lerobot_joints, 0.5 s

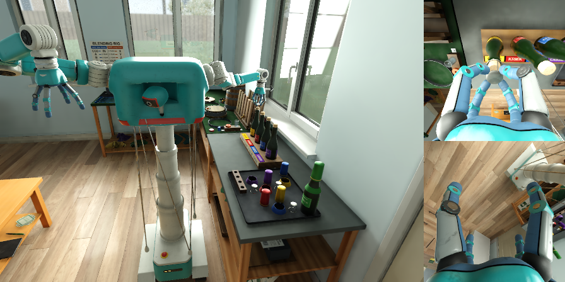R joints 82 81 -52 116 -68 105 148, 366 -317 548, 0 0 -100, 0 100 0, 126, tips 0 -73 123, 72 0 123, 0 72 123, -72 0 123. L joints -64 27 90 59 -120 98 -63, -389 660 306, -1 -1 -100, 70 71 -1, 26, tips 0 20 123, 20 0 123, 0 -19 122, -20 0 123. Torso joints 584. Base. Camera 1176 82 793, -89 14 -44, 14 99 2
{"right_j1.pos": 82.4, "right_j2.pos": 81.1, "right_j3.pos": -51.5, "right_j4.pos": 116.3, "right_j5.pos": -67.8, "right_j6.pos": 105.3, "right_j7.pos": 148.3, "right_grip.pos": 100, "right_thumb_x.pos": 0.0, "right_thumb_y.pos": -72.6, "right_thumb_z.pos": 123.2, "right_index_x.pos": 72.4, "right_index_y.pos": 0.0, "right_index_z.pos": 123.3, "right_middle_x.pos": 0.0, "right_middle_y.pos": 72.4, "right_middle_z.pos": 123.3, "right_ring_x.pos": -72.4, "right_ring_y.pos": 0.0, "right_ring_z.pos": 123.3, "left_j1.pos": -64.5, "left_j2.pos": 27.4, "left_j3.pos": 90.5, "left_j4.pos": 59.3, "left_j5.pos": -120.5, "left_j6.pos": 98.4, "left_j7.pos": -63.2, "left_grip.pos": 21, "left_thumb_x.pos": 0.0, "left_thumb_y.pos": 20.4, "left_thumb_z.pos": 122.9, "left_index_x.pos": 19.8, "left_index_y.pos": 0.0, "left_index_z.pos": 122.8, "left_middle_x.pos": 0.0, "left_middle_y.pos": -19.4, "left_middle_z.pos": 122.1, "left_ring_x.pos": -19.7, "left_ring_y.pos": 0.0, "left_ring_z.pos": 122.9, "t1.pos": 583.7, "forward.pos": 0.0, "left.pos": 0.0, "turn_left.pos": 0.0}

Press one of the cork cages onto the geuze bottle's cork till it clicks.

{"right_j1.pos": 82.4, "right_j2.pos": 81.1, "right_j3.pos": -51.5, "right_j4.pos": 116.2, "right_j5.pos": -67.8, "right_j6.pos": 105.4, "right_j7.pos": 148.3, "right_grip.pos": 100, "right_thumb_x.pos": 0.0, "right_thumb_y.pos": -72.5, "right_thumb_z.pos": 123.2, "right_index_x.pos": 72.3, "right_index_y.pos": 0.0, "right_index_z.pos": 123.3, "right_middle_x.pos": 0.0, "right_middle_y.pos": 72.3, "right_middle_z.pos": 123.3, "right_ring_x.pos": -72.3, "right_ring_y.pos": 0.0, "right_ring_z.pos": 123.3, "left_j1.pos": -62.4, "left_j2.pos": 27.1, "left_j3.pos": 90.6, "left_j4.pos": 58.0, "left_j5.pos": -122.6, "left_j6.pos": 97.0, "left_j7.pos": -64.3, "left_grip.pos": 21, "left_thumb_x.pos": 0.0, "left_thumb_y.pos": 20.5, "left_thumb_z.pos": 123.0, "left_index_x.pos": 19.4, "left_index_y.pos": 0.0, "left_index_z.pos": 123.0, "left_middle_x.pos": 0.0, "left_middle_y.pos": -19.0, "left_middle_z.pos": 122.4, "left_ring_x.pos": -19.3, "left_ring_y.pos": 0.0, "left_ring_z.pos": 123.2, "t1.pos": 583.7, "forward.pos": -0.1, "left.pos": 0.0, "turn_left.pos": 0.0}
